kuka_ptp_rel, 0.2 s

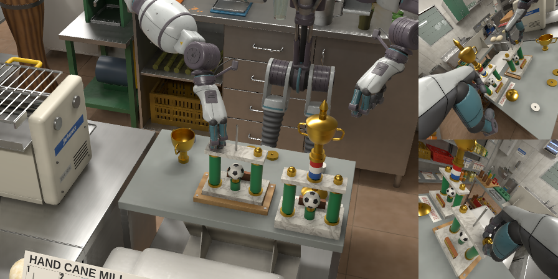R joints 114 49 -113 108 68 -45 45, 714 -147 195, 0 -1 -100, 90 43 0, 14, tips 20 42 152, 35 75 154, 8 75 153. L joints 77 72 -57 124 77 -68 21, 578 270 284, -1 0 -100, -86 51 1, 29, tips 24 -24 133, 24 -92 135, 9 -54 93. Torso joints 552. Base. Camera 2157 236 1273, -78 -22 -58, -27 96 0

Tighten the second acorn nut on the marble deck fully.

R: PTP_REL {A1 -0.96, A2 -1.44, A3 1.42, A4 2.23, A5 -8.54, A6 -9.72, A7 19.42}
R: GRIP(0.0)
R: SET_thumb({thumb_x -0.8, thumb_y -3.7, thumb_z 1.1})
R: SET_index({index_x -0.4, index_y 1.3, index_z 0.5})
R: SET_middle({middle_x 0.3, middle_y 1.0, middle_z 1.2})
L: PTP_REL {A1 0.03, A2 -0.09, A3 -0.02, A4 0.02, A5 -0.07, A6 -0.08, A7 0.09}
L: GRIP(29.8)
